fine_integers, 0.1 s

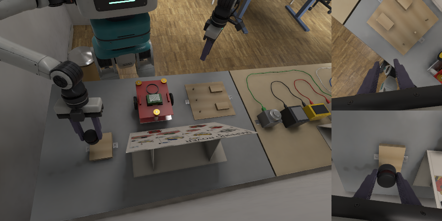R 546 -253 122, 33 -9 -94, 27 96 0, 51. L 340 330 183, 0 0 -100, 62 -78 0, 38. Base. Camera 813 -123 736, -40 25 -88, 37 93 10
54560,-25288,12216,3766,27641,-653,5088,33956,33039,18308,-29625,-10338,-20,3831,0,0,0

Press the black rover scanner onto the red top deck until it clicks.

51473,-20874,13716,3041,27722,-523,4089,33975,33049,18327,-29623,-10337,-34,3831,0,1,4
